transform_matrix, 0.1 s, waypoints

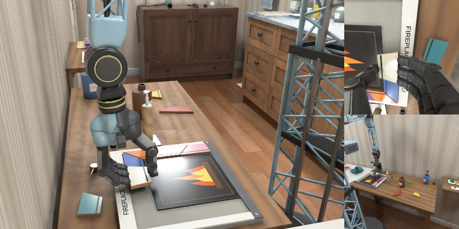R 607 -21 50, -9 3 -100, 96 -25 -9, 44, tips 0 -69 177, 30 -2 169, 0 -1 169, -30 -1 169. Camera 825 638 514, -43 -81 -41, -89 46 1
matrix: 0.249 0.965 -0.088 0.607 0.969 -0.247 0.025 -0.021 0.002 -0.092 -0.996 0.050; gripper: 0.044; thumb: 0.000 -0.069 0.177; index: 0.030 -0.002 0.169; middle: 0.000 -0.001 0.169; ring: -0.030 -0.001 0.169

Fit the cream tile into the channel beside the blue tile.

matrix: 0.257 0.962 -0.088 0.608 0.966 -0.255 0.029 -0.021 0.006 -0.093 -0.996 0.041; gripper: 0.029; thumb: 0.000 -0.054 0.178; index: 0.030 -0.007 0.165; middle: 0.000 -0.007 0.165; ring: -0.030 -0.007 0.167
